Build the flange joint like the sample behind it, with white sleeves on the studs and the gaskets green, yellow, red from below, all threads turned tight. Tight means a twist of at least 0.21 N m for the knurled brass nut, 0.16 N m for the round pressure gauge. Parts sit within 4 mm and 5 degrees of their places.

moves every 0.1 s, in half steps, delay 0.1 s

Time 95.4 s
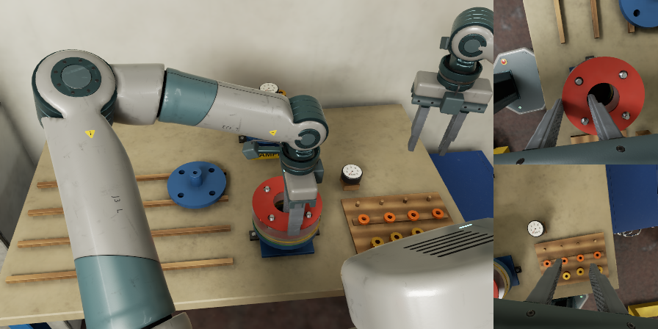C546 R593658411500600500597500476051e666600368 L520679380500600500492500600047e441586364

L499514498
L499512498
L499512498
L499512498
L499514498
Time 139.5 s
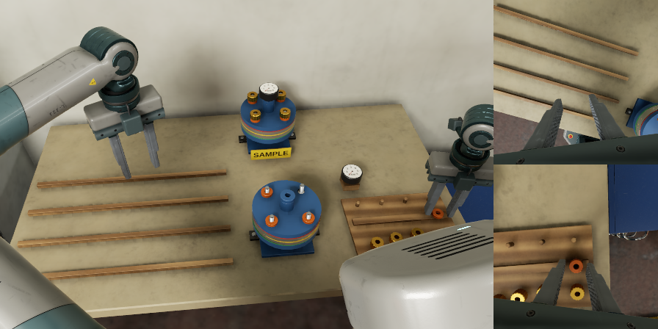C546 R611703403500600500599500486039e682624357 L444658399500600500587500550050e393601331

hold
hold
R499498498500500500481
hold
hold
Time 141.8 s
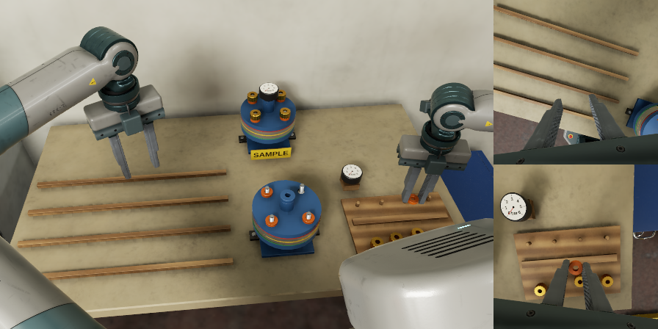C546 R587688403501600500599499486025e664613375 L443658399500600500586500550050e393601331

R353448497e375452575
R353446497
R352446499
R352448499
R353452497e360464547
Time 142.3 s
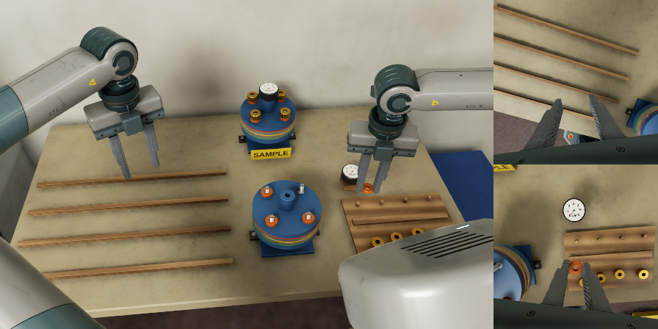C546 R559678403501600500599499486025e639604388 L443658399500600500587500550050e393601331

R353458497e358470540
R359470496e365474532
R382490497
R413506498
R450512499
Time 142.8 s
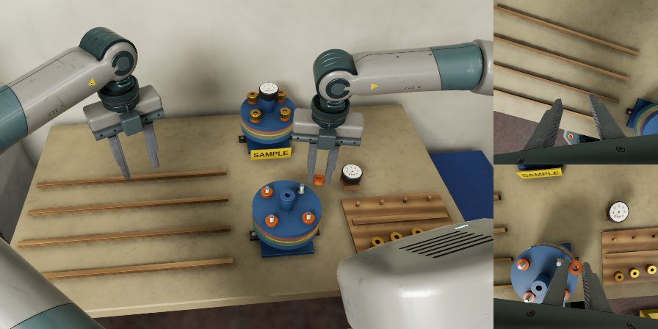C546 R532672403501600500599499486025e615599394 L443658399500600500587500550050e393601331

R477510499
R494504498
hold
hold
hold
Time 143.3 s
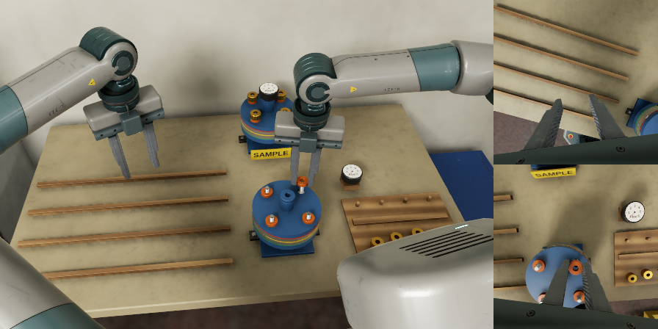C546 R528674403500600500599500486025e612600395 L443658399500600500587500550050e393601331

hold
hold
R505498497
hold
R505498497
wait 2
R504502499
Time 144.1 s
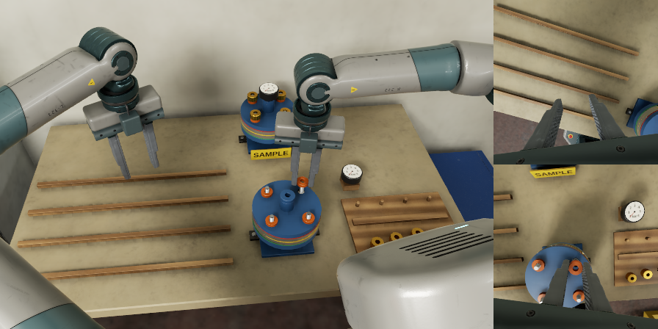C546 R528674403500600500599500486025e612600395 L443658399500600500587500550050e393601331

R504506499
R504510499
R502512499
R502512499
R502514499
R502514499
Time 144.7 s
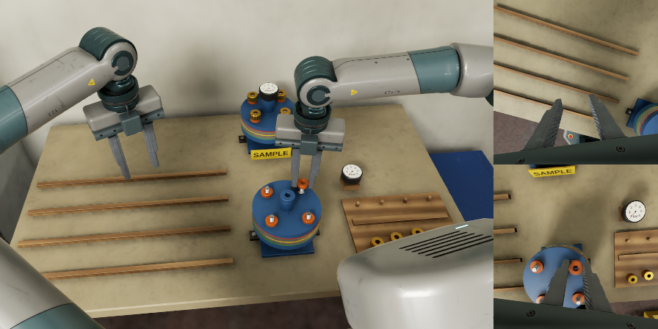C546 R528676403500600500599500486025e613602395 L443658399500600500587500550050e393601331

R502514499
R502512499
R502512499
R502514499
R502514499
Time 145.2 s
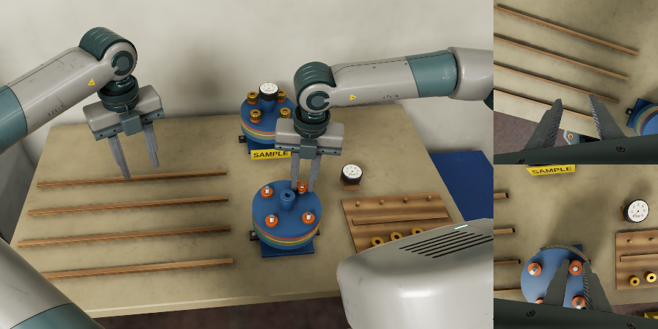C546 R528679403500600500599500486025e612603395 L443658399500600500587500550050e393601331

R502512499500500500512
hold
hold
hold
hold
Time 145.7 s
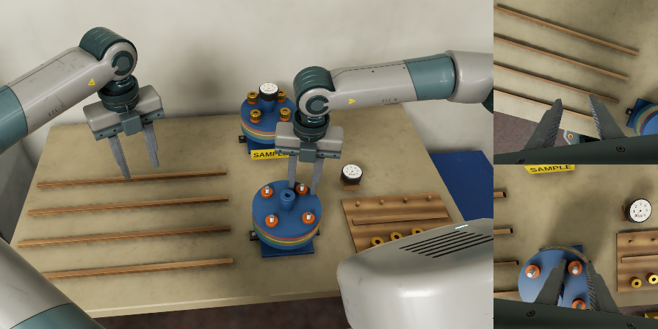C546 R528681403500600500599500486037e612604396 L443658399500600500587500550050e393601331

hold
R502474499
R506450495
R525432487499506502500
R552434472499512502506e551460478
R586462459500518500500
R611498446500524500500
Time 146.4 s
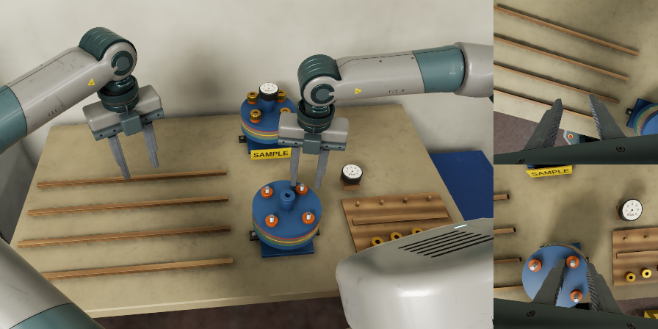C546 R532672401500600500598500482043e619599393 L443658399500600500587500550050e393601331

R623536441500526500500
R623562441500526500500
R616580442498524499500e607542470
R611592444498524499500
R604596446498522499500
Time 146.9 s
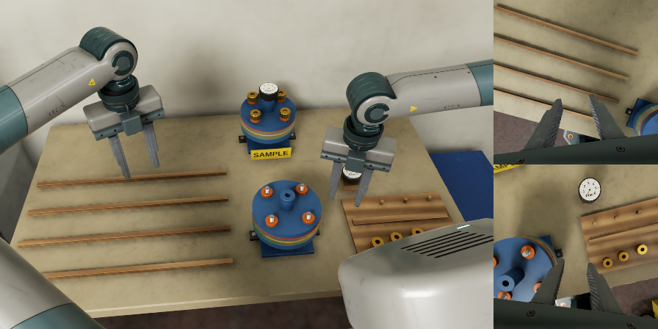C546 R554680391500600500594500467043e640604387 L443658399500600500586500550050e393601331

R597596448498522499500
R580586458500518500500
R557572470500512500500
R533546481
R516524490
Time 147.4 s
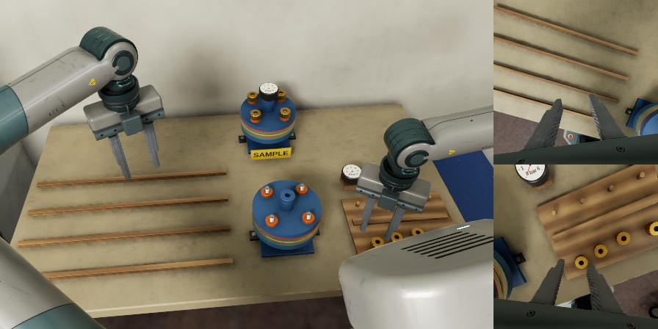C546 R570697383499600500590501456043e654614382 L444658399500600500587500550050e393601331

hold
hold
hold
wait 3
R498498499
hold
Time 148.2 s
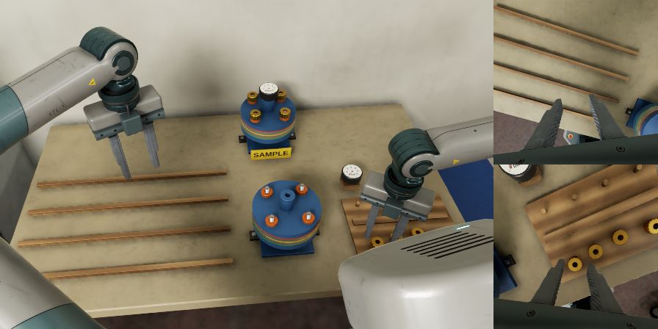C546 R571699383500600500589500455043e654615382 L443658399500600500587500550050e393601331

hold
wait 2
R501510498
R501522498
R501530498e489516507
R501530498e492512506
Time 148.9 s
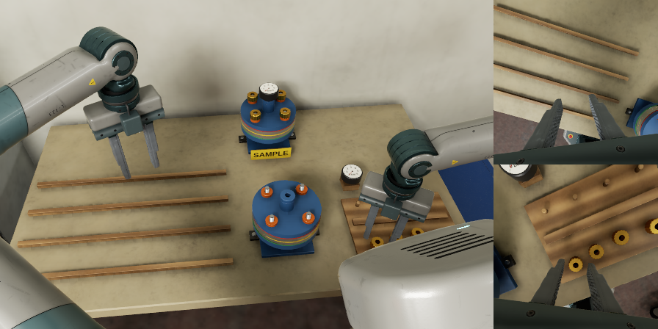C546 R571701383500600500589500455043e654616383 L443658399500600500587500550050e393601331

R500522500e494508505
R501516498e493508504
Re495506503
hold
hold
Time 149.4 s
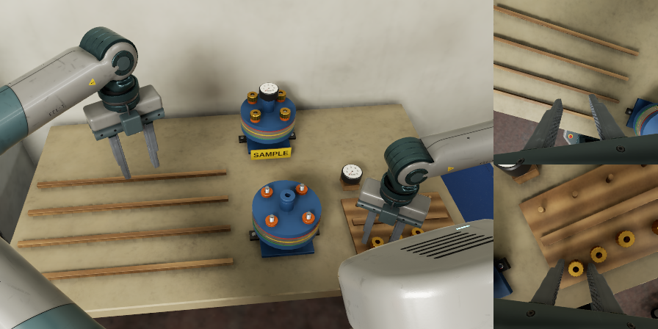C546 R571705383500600500589500455043e653617383 L443658399500600500587500550050e393601331

R501500498500500500472
hold
hold
hold
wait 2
R496478499
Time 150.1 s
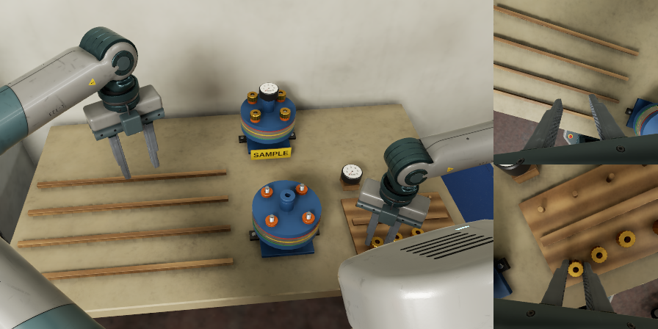C546 R571705383500600500589500455026e653617383 L443658399500600500587500550050e393601331

R489454501500498500500
R468426509500492500500
R447408515500484500500
R425400521500478500500
R411398525500474500500
